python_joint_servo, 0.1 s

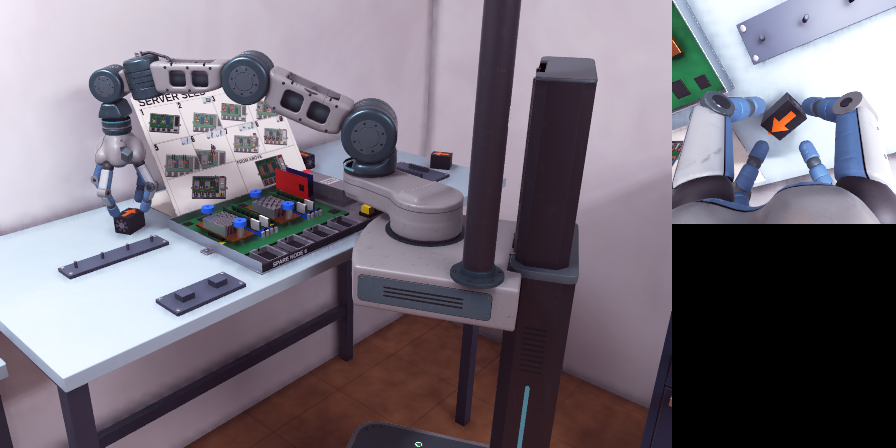R joints 32 -45 59 41 -1 79 14, 720 35 66, 0 0 -100, 100 -1 0, 68, tips 0 -44 158, 43 0 158, 0 43 158, -43 0 157. Torso joints 581. Base. Camera -149 1161 584, 30 -87 -39, -95 -32 0
arm.servo_j([0.557, -0.786, 1.037, 0.718, -0.011, 1.383, 0.245])
arm.gripper.move(0.068)
arm.move_thumb(0.000, -0.044, 0.158)
arm.move_index(0.043, 0.000, 0.158)
arm.move_middle(0.000, 0.043, 0.158)
arm.move_ring(-0.043, 0.000, 0.157)
torso.move(0.581)
base.move(0.000, 0.000, 0.000)

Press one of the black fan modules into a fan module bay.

arm.servo_j([0.559, -0.788, 1.036, 0.719, -0.012, 1.382, 0.246])
arm.gripper.move(0.069)
arm.move_index(0.044, 0.000, 0.158)
arm.move_middle(0.000, 0.044, 0.158)
arm.move_ring(-0.044, 0.000, 0.158)
